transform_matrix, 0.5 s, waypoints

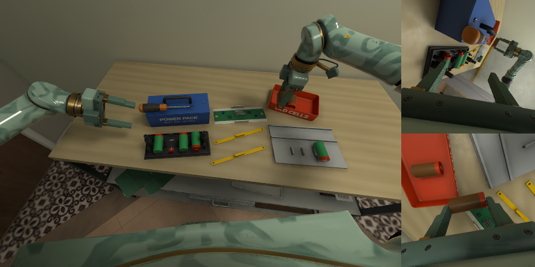R 541 -348 110, 0 0 -100, -93 37 0, 68. L 484 197 126, 0 -90 -43, 15 -43 89, 82. Base. Camera 143 -7 521, 54 -5 -84, -9 -100 0
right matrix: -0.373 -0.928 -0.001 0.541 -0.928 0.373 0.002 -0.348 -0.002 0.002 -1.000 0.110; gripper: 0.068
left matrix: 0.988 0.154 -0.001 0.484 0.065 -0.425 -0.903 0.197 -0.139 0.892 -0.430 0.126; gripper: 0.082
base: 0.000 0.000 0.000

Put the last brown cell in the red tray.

right matrix: -0.469 -0.883 0.007 0.571 -0.883 0.469 -0.002 -0.466 -0.002 -0.007 -1.000 0.102; gripper: 0.058
left matrix: 0.684 -0.729 -0.006 0.521 -0.169 -0.150 -0.974 0.213 0.709 0.668 -0.226 0.136
